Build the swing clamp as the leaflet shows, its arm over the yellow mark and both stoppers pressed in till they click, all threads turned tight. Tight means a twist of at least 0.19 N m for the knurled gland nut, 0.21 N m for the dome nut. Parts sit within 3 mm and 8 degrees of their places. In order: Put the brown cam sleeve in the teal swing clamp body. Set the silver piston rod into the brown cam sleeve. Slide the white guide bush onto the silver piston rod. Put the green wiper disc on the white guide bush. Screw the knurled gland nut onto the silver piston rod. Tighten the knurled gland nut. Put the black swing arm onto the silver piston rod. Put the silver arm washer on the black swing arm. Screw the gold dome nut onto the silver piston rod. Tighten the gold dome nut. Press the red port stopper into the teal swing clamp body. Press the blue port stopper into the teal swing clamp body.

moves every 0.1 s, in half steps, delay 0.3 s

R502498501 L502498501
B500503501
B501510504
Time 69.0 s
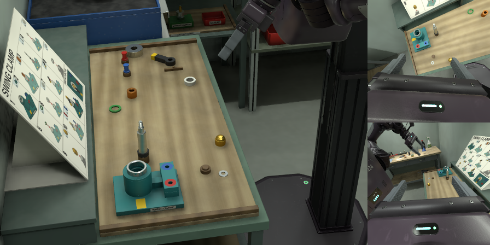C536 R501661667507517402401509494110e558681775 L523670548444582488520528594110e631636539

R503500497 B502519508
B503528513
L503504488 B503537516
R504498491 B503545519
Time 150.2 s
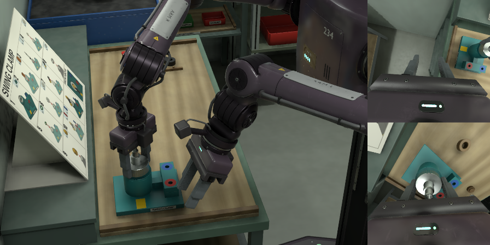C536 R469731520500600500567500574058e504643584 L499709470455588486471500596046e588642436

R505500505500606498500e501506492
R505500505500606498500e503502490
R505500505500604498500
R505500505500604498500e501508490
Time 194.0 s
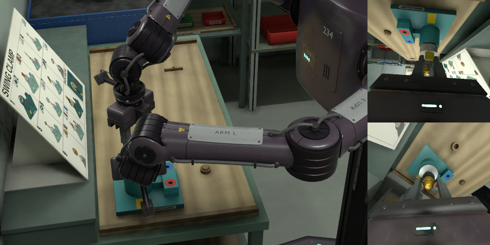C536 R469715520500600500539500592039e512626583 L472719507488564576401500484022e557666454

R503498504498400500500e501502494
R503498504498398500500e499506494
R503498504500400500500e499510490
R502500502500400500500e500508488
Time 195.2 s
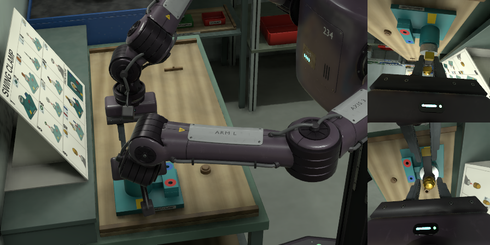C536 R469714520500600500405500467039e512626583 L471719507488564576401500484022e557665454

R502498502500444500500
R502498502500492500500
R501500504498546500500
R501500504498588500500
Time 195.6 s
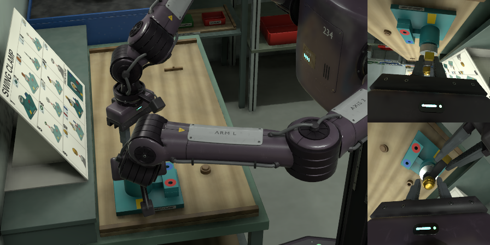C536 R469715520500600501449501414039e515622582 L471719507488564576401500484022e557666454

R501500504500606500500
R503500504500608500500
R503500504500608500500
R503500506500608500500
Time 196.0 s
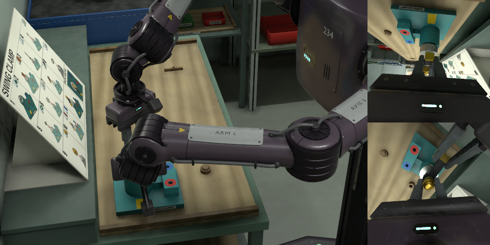C536 R469715520500600500418500442027e512626583 L471719507488564576401500484022e557665454

R503500506500606500500e490526497
R503500506500606498500e497512494
R505500505500608500500e501504492
R505500503500608500500e501506492
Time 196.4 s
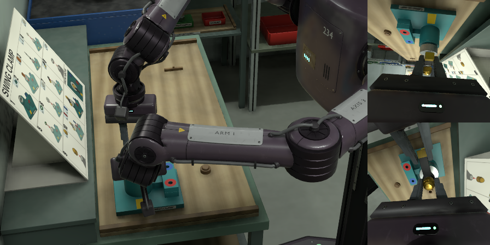C536 R469715520500600500401500511027e509630584 L471719507488564576401500484022e557665454

R505500503500608498500e501508490
R505500503500606498500e503506490
R506500503500606500500e503504492
R506500503500608500500e499508492
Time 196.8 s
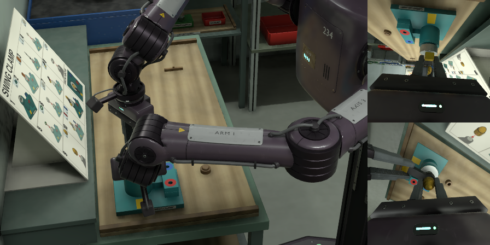C536 R469715520500600500441500580027e509631584 L471719507488564576401500484022e557666454

R506500503500608498500e499508490
R504500501500606498500e503506490
R504500501500606500500e503506490
R504500501500608500500e501508490
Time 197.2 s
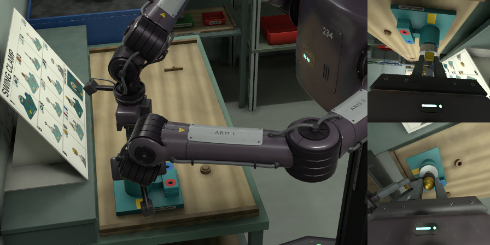C536 R469715520499600500519500598027e509631585 L471719508488564576401500484022e557666454

R504500501500608500500e501508492
R504500501500608500500e501508492
R504500501498608500500e501504492
R504500501498608498500e501504492
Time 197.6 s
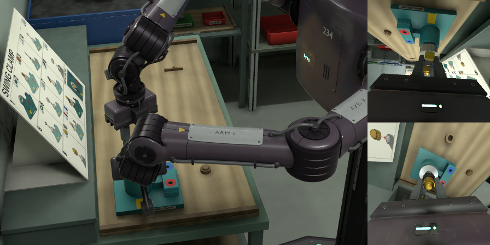C536 R469715520500600500590500544027e509631584 L471719508488564576401500484022e557666454

R502500502498608498500e499508492
R502500502500608498500e501508490
R502500502500608500500e501508490
R504500501500606500512e499510492
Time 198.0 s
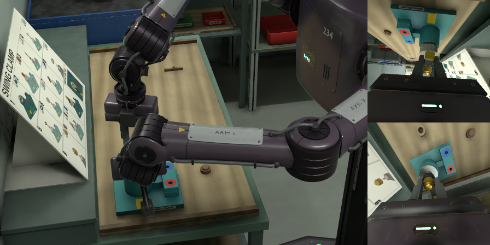C536 R469715520500600500593500464027e509631584 L471719508488564576401500484022e557666454

R503500504498606500500
R503500504498600500500
R503500504500562498500
R503500504500522498500
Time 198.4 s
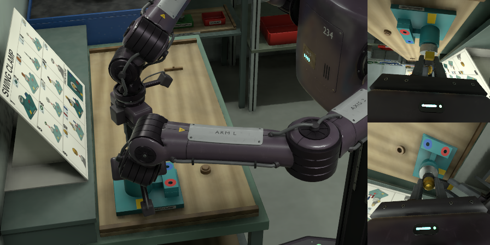C536 R469715520500600501538501407027e508633584 L471719507488564576401500484022e557666454

R502500502
hold
hold
hold
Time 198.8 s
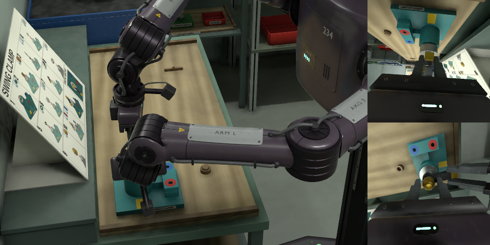C536 R469715520500600501500501400039e507635584 L471719507488564576401500484022e557666454

R503498504500458500500e509490491
R503498504500414500500
R503498504498400500500
R503498504498400500500
R503498504500400500500e516480488
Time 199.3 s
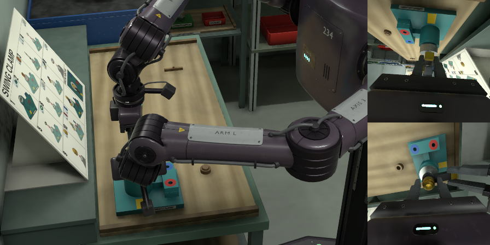C536 R469715520501600500513500401039e508634584 L471719507488564576401500484022e557666454

R502500502500398500500
R502498502500400500500
R503498504500400502500e503500494
R503498504498400502500
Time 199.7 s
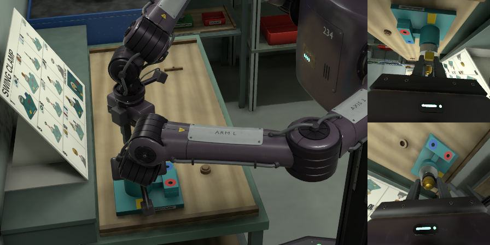C536 R469715520500600500578500438039e510629584 L471719508488564576401500484022e557666454

R503500504500400500500e499506494
R503498504500400500500e499510490
R502500502500400500500e499508492
R503498504500400500500e499508492
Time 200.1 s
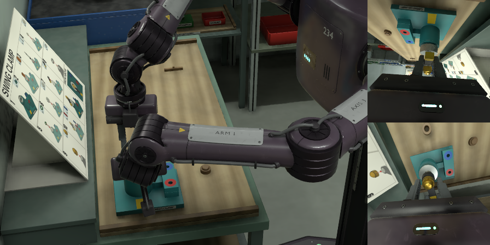C536 R469715520500600500598500520039e512626583 L471719507488564576401500484022e557666454

R503498504500398500500
R503500504500398500500e501504492
R503498504500400500500e497510494
R502498502498400500500e497510494
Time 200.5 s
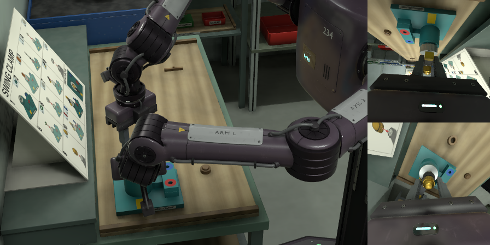C536 R469715520500600500557500582039e512626583 L471719507488564576401500484022e557666454

R502498502500400500500
R503498504500400500500e501504490
R503498504500400500500e495512495
R501500504498400500500e497508494
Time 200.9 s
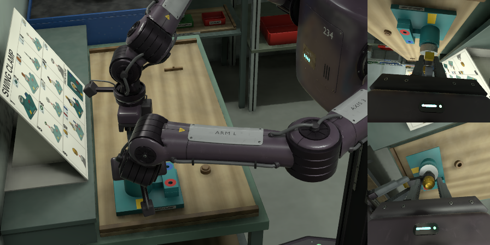C536 R469715520500600500492500600039e512627583 L471719507488564576401500484022e557666454

R503500504500400500500e501506492
R503498504500400500500e501506490
R504500501500398500500e501508490
R502498502500398500500e501506492
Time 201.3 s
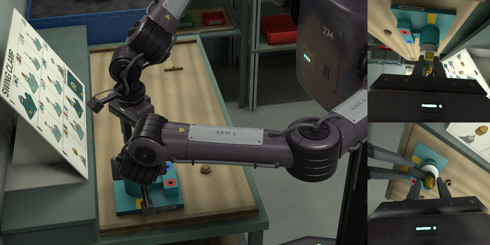C536 R469715520500600500419500559039e512626583 L471719507488564576401500484022e557666454

R503498504500400500500e501506492
R503498504500400500500e501506492
R503500504500400500461
R502498502500400500500
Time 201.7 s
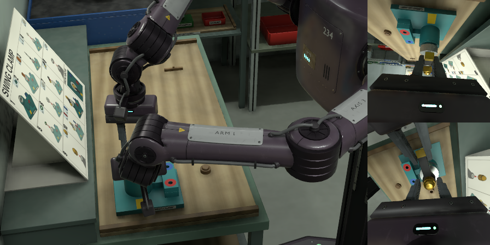C536 R469715520500600500401500486039e512626583 L471719507488564576401500484022e557666454

R503498504500406500500
R503498504500444500500
R501500504500492500500
R501500504498546498500
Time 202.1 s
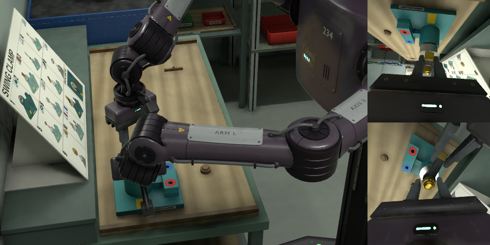C536 R469715520500600500431500427039e514624582 L471719507488564576401500484022e557666454

R503500504498588500500
R503500504500606500500
R503500504500608500500
R503500504500608500500
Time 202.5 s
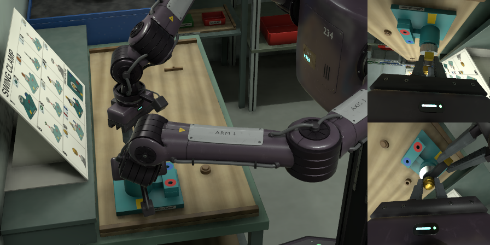C536 R469715520500600500439500421027e514623582 L472719507488564576401500484022e557666454

R503500504500608500500
R503500504500608498500e491524493
R503500504500608498500e497512492
R505500503500608500500e499508494
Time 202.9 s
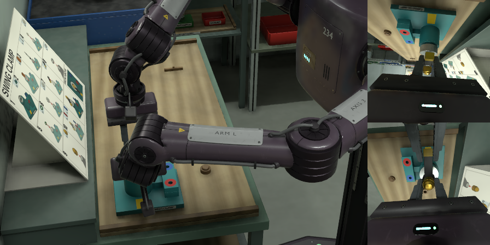C536 R469715520500600500400500501027e509630584 L471719507488564576401500484022e557666454

R505500503500606500500e499508494
R505500503500606498500e501508492
R505500503500608498500e503504490
R505500503500608500500e503504490
